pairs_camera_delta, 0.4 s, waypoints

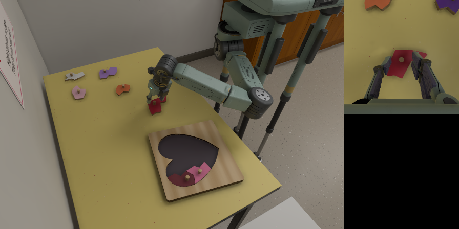R -80 -75 1090, -24 40 88, 82 -41 40, 51. Base. Camera 794, 2 -69 -73

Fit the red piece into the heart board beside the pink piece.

position x=-4 y=+7 z=+15 rotation rx=+0.0 ry=-0.2 rz=+0.0 grip=-25 | base forward=+1 left=+0 turn_left=+0.0
